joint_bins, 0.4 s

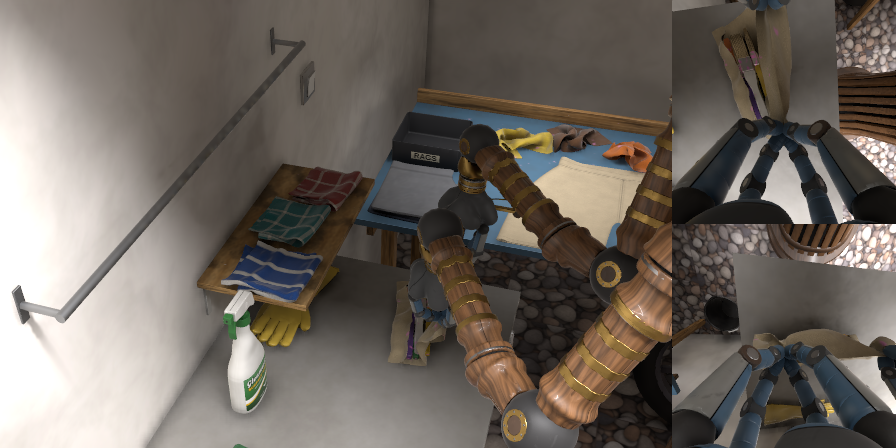R joints -77 32 109 118 -24 -107 -91, 497 -257 1041, 4 13 -99, 65 75 13, 3, tips 0 -11 180, 12 0 180, -1 12 180, -10 -1 178. L joints 42 28 -93 108 37 -90 98, 495 -67 1041, 0 -28 -96, -78 -60 18, 0, tips 0 10 178, 13 0 178, 2 -6 176, -9 0 178. Torso joints 665. Base. Camera 279 1205 2206, 26 -76 -59, -95 -32 -1

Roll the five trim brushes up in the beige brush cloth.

112 131 149 136 131 132 123 0 128 128 128 128 128 128 128 128 128 128 128 128 144 123 109 135 121 129 131 0 128 128 128 128 128 128 128 128 128 128 128 128 128 128 128 128
